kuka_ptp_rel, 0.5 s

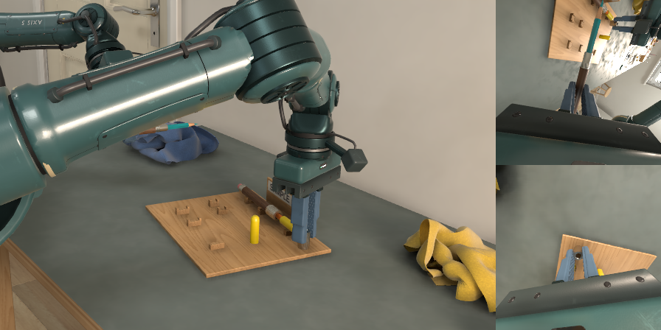R joints 109 11 -126 71 -60 69 -65, 548 -78 812, 0 -1 -100, -92 -38 0, 16. L joints 88 74 -82 118 -54 66 38, 381 179 914, 0 -71 -71, 0 -71 71, 13. Torso joints 254. Base. Camera 3 -805 1226, 49 81 -33, 86 -51 3

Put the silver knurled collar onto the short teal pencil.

R: PTP_REL {A1 1.90, A2 2.10, A3 2.35, A4 2.12, A5 0.45, A6 1.10, A7 -4.45}
R: GRIP(0.0)
L: PTP_REL {A1 -1.24, A2 -0.07, A3 1.26, A4 -0.21, A5 0.11, A6 0.31, A7 -10.36}
L: GRIP(0.0)
